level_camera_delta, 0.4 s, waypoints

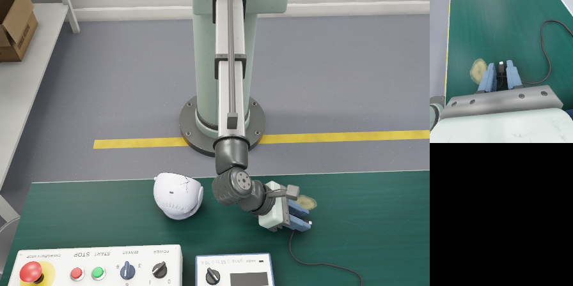R 205 791 392, 78 63 -3, -4 0 -100, 25. Camera 809, 0 79 62, 100 0 0

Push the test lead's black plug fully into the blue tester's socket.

R498500502500510500475
